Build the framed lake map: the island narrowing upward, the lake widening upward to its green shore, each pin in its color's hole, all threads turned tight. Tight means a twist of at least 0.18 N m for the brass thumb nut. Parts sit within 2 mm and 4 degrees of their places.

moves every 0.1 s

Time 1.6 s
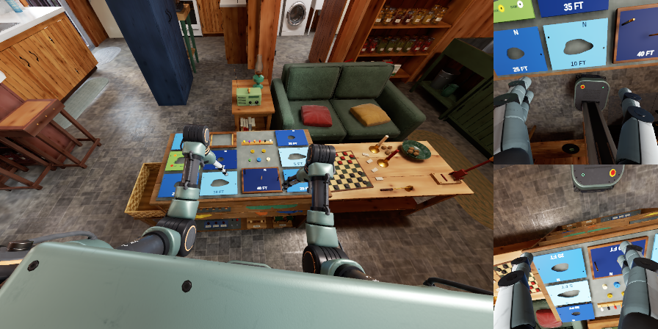C555 R556665329500600500400500510126t500425646i512574647m488574647e548627252 L454659345500600500600500490126t500575645i512426647m488426647e446625270 E506555

R500499499 L500499499t500499500i500501500m500501500
R500497501501500500500 L493501500t500491500i500509500m500509500
R501493505502500500500 L481504500t500488500i500512500m500512500
R501488510503500500500 L467507501t500489500i500511500m500511500
R501483515504500499500 L456510502t500491500i500511500m500511500
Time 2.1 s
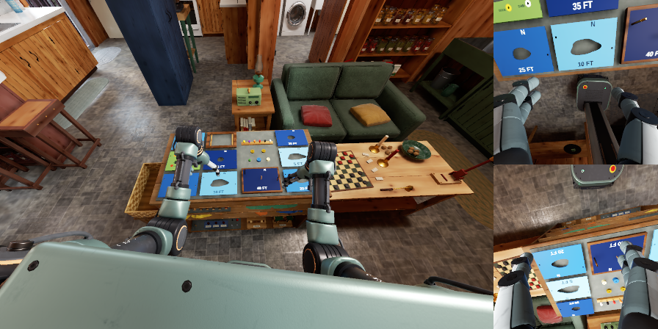C555 R556661332500600503400500510126t500425646i512574647m488574647e548626254 L444661346500600500600500490108t500563646i512438647m488438647e439625270 E506555

R501480518505500499500 L455510503t500493500i500511500m500511500
R501478519506500499500 L465507502t500494500i500511500m500511500
R503477519506500499500 L479503501t500494500i500511500m500511500
R504476519506500500500 Lt500494500i500511500m500511500
R503480515505500500500 Lt500493500i500511500m500511500
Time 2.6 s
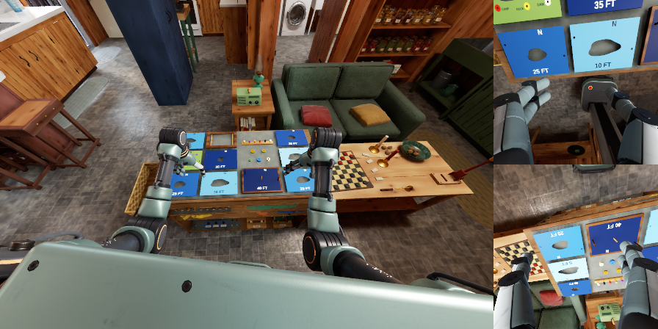C555 R557650342501599513400500510126t500425646i512574647m488574647e549623261 L432664347500600500600500490082t500553646i512455647m488455647e426624270 E506555

R502484511504500500500 Lt500492500i500511500m500511500
R501489507 Lt500491500i500512500m500512500
Lt500491500i500512500m500512500
Lt500491500i500512500m500512500
Lt500491500i500506500m500506500
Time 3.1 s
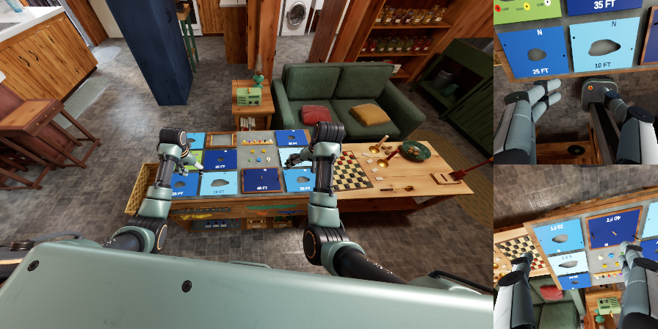C555 R558647345501599515400500510126t500425646i512574647m488574647e550622264 L432664347500600500600500490053t500541646i512471647m488471647e426624270 E506555

Lt500489500i500505500m500505500
Lt500488500
Lt500496499i500505499m500505499
R501499498 L500498498t500485495i500513496m500513496
Lt500494498i500504499m500504499
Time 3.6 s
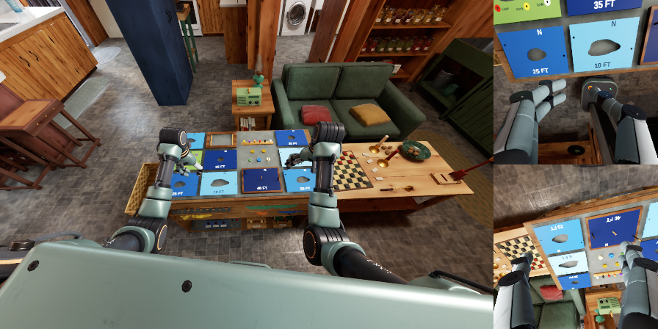C555 R558647345501599515400500510126t500425646i512574647m488574647e550622264 L432664347500600500600500490028t500525644i512480645m488480645e426624269 E506555

Lt500485496i500509498m500509498
R500499498 Lt500503502i500493502m500493502
hold
B501500499
R500499499 B505497491
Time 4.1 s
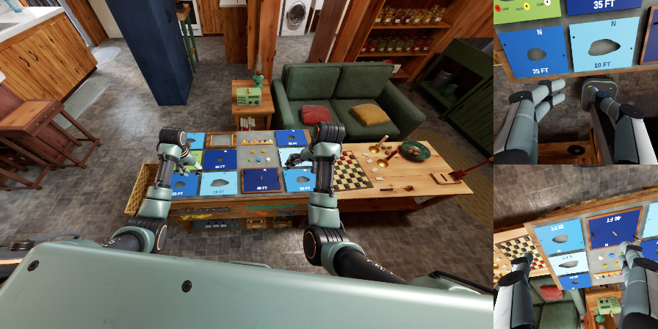C555 R558647345501599515400500510126t500425646i512574647m488574647e550622264 L432664347500600500600500490033t500525645i512476647m488476647e426624269 E506555

L501499499 B513492477
B522485461
B531480447
B536476437
B540473429
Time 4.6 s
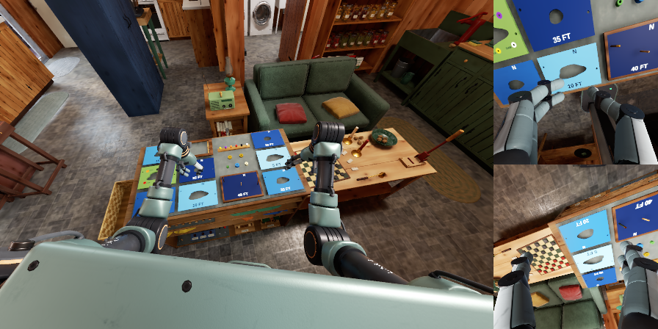C555 R558647345501599515400500510126t500425646i512574647m488574647e548622263 L433664347500600500600500490034t500526645i512475647m488475647e424624266 E506555

B542471425
R499497495501500500500 B543470423
R500498496 L500498496 B540472428
B535476436
B530480445
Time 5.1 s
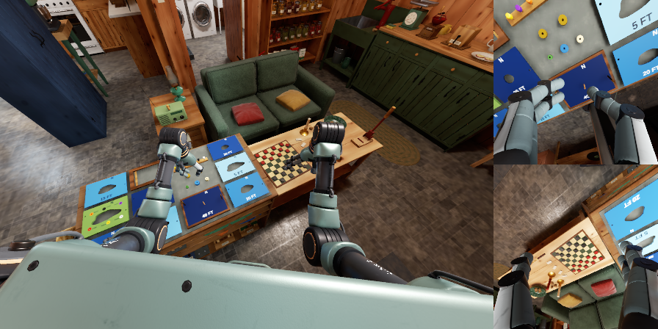C556 R557647344501599515400500510126t500425646i512574647m488574647e546622262 L432664346500600500600500490034t500526645i512475647m488475647e423624265 E506555

B523485458
B513491476
hold
hold
hold
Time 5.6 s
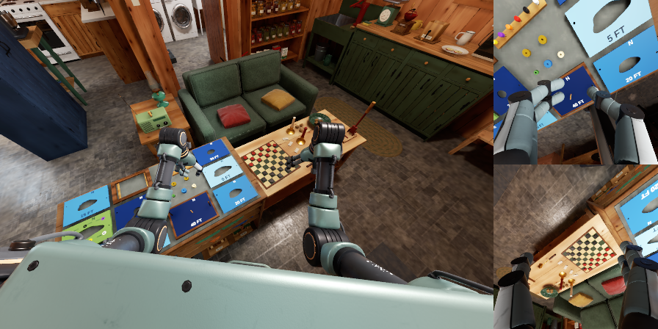C555 R557647344501599516400500510126t500425646i512574647m488574647e549622263 L432664346500600500600500490034t500526645i512475647m488475647e425624269 E506555

hold
hold
hold
hold
hold
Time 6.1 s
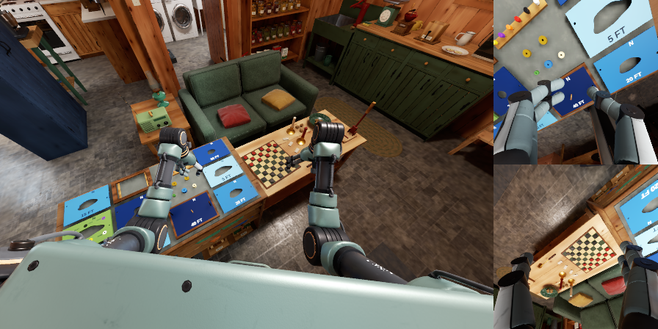C556 R558647345501599515400500510126t500425646i512574647m488574647e549622263 L432664347500600500600500490034t500526645i512475647m488475647e425624269 E506555

hold
hold
hold
R501502500 L501502500
R501508500e501508502 L501508500e501508502
